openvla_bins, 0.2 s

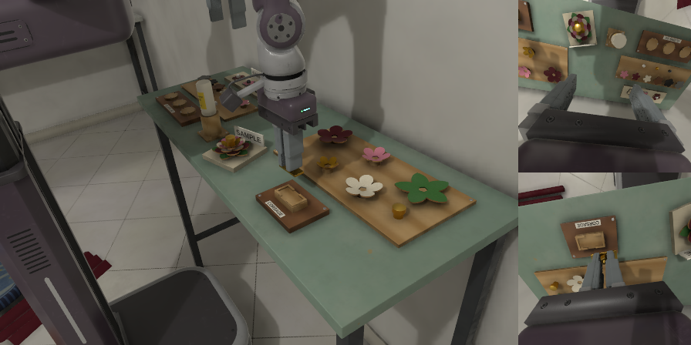R 52 -22 655, 11 83 55, -53 -42 73, 11. L -66 -318 798, 11 83 55, -50 -43 75, 94. Base. Camera 423, -11 -83 -55

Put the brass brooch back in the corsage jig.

125 146 120 130 133 131 0 128 128 128 128 128 128 255 128 128 128
